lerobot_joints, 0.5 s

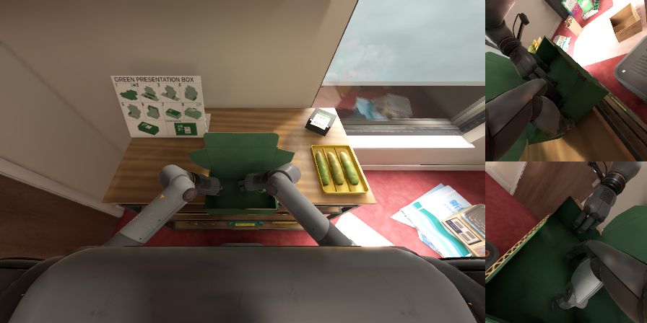R joints -6 24 -37 117 36 -63 -51, 389 -43 819, 18 1 -98, 10 99 3, 73, tips 15 1 124, 28 91 124, 6 91 124, -13 40 65. L joints -12 37 -32 127 39 -64 -58, 375 131 837, 28 11 -95, 0 99 12, 6, tips 15 -30 124, 24 -53 122, 6 -52 121, -14 -43 55. Torso joints 750. Base. Head 0 58. Camera 115 -1 1491, 53 0 -85, 0 -100 0
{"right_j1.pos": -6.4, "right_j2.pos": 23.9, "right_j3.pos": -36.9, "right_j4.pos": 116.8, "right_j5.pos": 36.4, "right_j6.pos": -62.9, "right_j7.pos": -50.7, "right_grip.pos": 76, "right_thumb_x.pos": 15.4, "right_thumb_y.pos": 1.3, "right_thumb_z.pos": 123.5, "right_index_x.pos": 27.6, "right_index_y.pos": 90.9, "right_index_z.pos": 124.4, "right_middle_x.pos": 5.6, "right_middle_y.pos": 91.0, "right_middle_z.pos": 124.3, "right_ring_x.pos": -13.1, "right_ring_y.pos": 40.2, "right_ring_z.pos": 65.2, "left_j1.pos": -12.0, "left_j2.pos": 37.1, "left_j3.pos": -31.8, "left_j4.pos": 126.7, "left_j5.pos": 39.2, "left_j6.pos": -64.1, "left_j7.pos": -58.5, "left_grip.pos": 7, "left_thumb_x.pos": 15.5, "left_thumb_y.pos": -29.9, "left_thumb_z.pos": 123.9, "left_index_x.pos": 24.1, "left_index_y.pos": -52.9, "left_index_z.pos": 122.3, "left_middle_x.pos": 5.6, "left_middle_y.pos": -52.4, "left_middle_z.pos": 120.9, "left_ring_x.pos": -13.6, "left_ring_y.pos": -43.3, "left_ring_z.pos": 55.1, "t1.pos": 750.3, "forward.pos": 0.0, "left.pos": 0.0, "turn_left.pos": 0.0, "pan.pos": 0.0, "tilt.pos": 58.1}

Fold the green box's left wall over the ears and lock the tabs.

{"right_j1.pos": -6.2, "right_j2.pos": 23.9, "right_j3.pos": -37.0, "right_j4.pos": 114.7, "right_j5.pos": 37.4, "right_j6.pos": -61.9, "right_j7.pos": -51.9, "right_grip.pos": 75, "right_thumb_x.pos": 16.9, "right_thumb_y.pos": 2.8, "right_thumb_z.pos": 123.9, "right_index_x.pos": 27.6, "right_index_y.pos": 91.6, "right_index_z.pos": 124.6, "right_middle_x.pos": 5.6, "right_middle_y.pos": 90.4, "right_middle_z.pos": 124.4, "right_ring_x.pos": -13.2, "right_ring_y.pos": 40.2, "right_ring_z.pos": 65.4, "left_j1.pos": -10.0, "left_j2.pos": 36.3, "left_j3.pos": -34.3, "left_j4.pos": 125.6, "left_j5.pos": 34.2, "left_j6.pos": -67.6, "left_j7.pos": -54.9, "left_grip.pos": 0, "left_thumb_x.pos": 20.4, "left_thumb_y.pos": -64.6, "left_thumb_z.pos": 108.8, "left_index_x.pos": 23.1, "left_index_y.pos": -42.3, "left_index_z.pos": 117.2, "left_middle_x.pos": 5.6, "left_middle_y.pos": -44.4, "left_middle_z.pos": 116.8, "left_ring_x.pos": -13.6, "left_ring_y.pos": -43.3, "left_ring_z.pos": 56.2, "t1.pos": 749.1, "forward.pos": 0.0, "left.pos": 0.0, "turn_left.pos": 0.0, "pan.pos": 0.1, "tilt.pos": 58.1}
